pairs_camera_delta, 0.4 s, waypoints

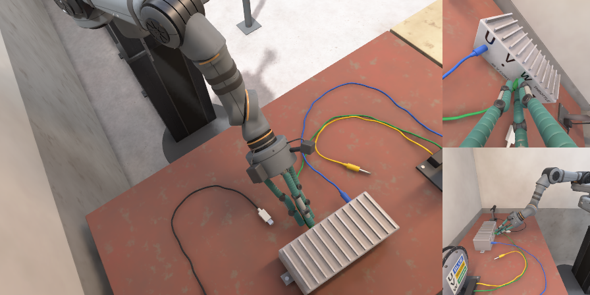R 198 164 720, 51 85 14, 17 6 -98, 17. Camera 789, -16 -46 -87

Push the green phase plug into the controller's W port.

position x=-1 y=-2 z=+1 grip=+10
